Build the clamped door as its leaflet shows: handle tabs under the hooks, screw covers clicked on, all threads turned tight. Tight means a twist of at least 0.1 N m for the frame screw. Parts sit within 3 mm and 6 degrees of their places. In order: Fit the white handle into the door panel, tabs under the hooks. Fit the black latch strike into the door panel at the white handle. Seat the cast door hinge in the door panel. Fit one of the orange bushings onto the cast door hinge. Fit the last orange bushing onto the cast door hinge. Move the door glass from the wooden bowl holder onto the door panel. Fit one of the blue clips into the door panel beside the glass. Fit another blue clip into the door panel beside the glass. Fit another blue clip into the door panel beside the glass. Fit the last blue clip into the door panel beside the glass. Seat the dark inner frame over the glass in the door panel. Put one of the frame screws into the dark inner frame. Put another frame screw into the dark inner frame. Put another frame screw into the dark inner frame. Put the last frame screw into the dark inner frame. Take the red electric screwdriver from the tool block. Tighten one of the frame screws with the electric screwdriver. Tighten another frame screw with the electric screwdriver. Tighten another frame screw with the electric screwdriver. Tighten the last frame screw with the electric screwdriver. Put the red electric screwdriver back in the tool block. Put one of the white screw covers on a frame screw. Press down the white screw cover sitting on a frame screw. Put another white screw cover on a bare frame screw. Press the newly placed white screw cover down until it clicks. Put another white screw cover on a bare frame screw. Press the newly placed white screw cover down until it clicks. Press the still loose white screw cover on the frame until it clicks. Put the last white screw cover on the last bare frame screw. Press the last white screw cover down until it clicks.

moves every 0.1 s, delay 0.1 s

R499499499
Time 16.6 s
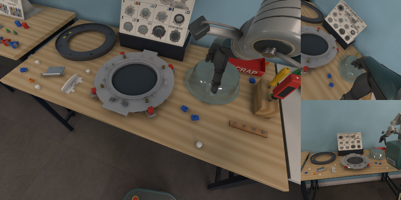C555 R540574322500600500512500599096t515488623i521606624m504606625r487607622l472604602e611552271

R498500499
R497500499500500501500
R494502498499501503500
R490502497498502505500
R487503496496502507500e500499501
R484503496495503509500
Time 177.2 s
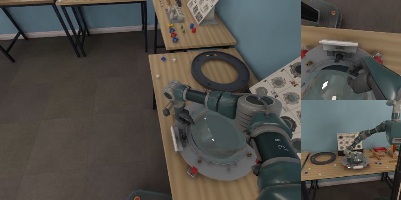C555 R548672330581542459462591519001t515545621i524560626m506560626r490543556l478542551e570589296

R500505499e497500500
R499507499501501501500e497502500
R499508499501501502500
R499508499502501503500t503515493i498490496m499485492
R499505500503501504500t501505498i499496499m500494498
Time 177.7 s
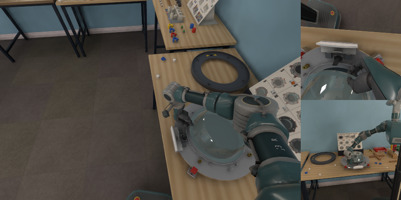C555 R547675330580543459461590520000t515545621i524560626m506560626r490543556l478542551e568590296

R499503500503500506500t500499500i500500499m500500499
R499500500504500507500t500497501i500500499m500500499
R498499500504500507500t499498500i500498499m500498499
R498499500504500507500t499497501i500499500m500499500
R497500500504500507500t499496501m500499499
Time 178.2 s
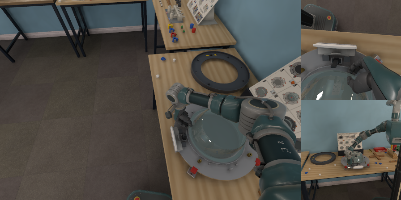C555 R547678331575553461453585525003t516545620i524564626m506564627r490543556l478542551e573590295

R497500500503500506500t499496501
R498500500503500506500t499496501i499498499
R499499500503500506500t500496501i499497499m500497498
R499498499503500506500t500494502i499499499m500499498
R498498499503500505500t500493502i499499499
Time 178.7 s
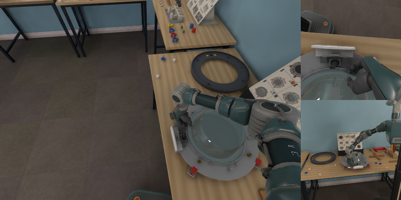C555 R546679331568564464444577529007t515543620i524565626m506565627r490543556l478542551e578590291

R498498499503500505500m499499498
R499498499503500506500t499494501i499497498
R499498499503500506500t499489502i500500498m499499497r500499502l500499501
R500498499503500505500t500490502i500500499m500497497r500496503l500500503
R499498499503500505500t500493502i501501501m500495497r500499505l500499503
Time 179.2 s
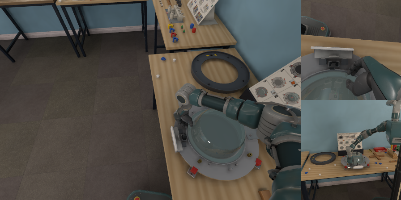C555 R546678331561572468436569533016t515536622i523564624m506570626r490543556l478542551e584589288

R498498499503500505500i501500501m501497499r500499503l501498506
R499498499503500505500i500502501m501502501r500500507l501498506
R500498499502500504500t500497501i500501500m500501501
R501499498501500503500t500496501m500501501l500500502
R502499498501500502500m500500501l500500501
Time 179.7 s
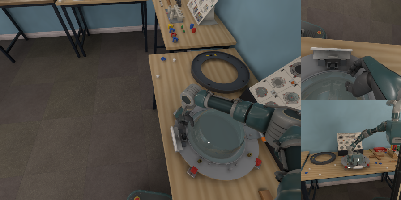C555 R545678332555579472430562536021t515530623i523567625m506567624r490540564l479539559e588589285

R503499498t500495501
R503499498t500494501
R502499498500500500500t499493502
R502500498t499491502
R502500498
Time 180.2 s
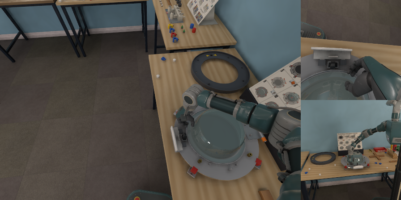C555 R546677332553580472429560537020t516532623i524567625m506567625r490540566l478539560e590588284

Rt499489502
hold
R502499498t499488502
R499495499t498487502
R496489499t498486502
R493482500t498487502
R491478501e500489506
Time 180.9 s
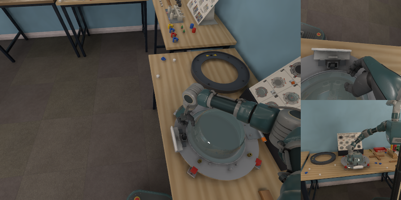C555 R545675332553580472429560537025t515526625i524567625m506567625r490540566l478539560e590588284

R491479501
R492483501t501506499
R495490499t501509499
Rt501509499
R500499499500501500500
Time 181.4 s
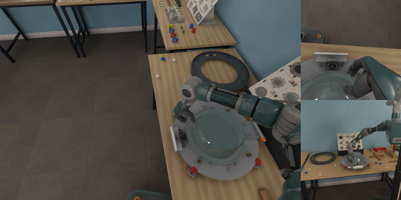C555 R542666333553580472429560537029t514522625i524567625m506567625r490540566l478539560e590584286

hold
hold
Rt500496501i500506502m500496498
Rt500484502i498518503m499484486
Rt500471500i495529501m499479469
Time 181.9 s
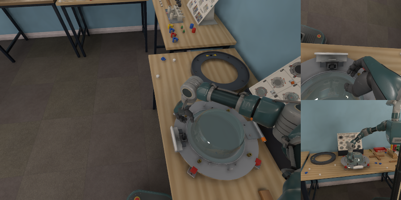C555 R542666333553580472429560537025t515526625i524568626m506566625r490540566l478539560e590584286

Rt500467498i492531497m499481459
Rt500475496i494522495m501493465
Ri496511497m501498482
Rm501499494
Rm500500497
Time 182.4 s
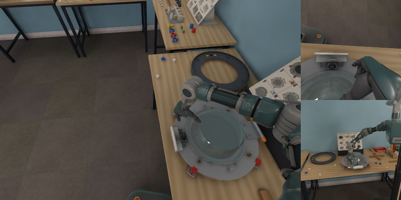C555 R542666333553580472429560537069t515489623i516604624m506543577r490540566l478539560e590584286

hold
hold
Rm500500499
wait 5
R499495496500499501500t500509502i499491502
R500491491500498502500t500515502i499486502
R503489480499495504500t500517501i500484501
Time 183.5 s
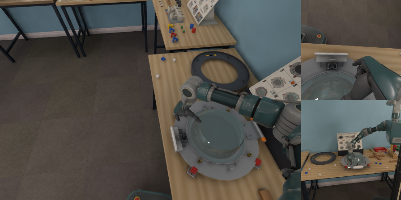C555 R542666332552580472429559537069t515489623i515604624m506543574r490540566l478539560e591583286

R506489467498492507500t500512500i500489500
R510492452498489510500t500510500i500490500
R513495442497487512500t500512500i500488500
R514498436495485513500t500513500i500489500e534489455
R514499435494484513500t500502500i500498500e530487455
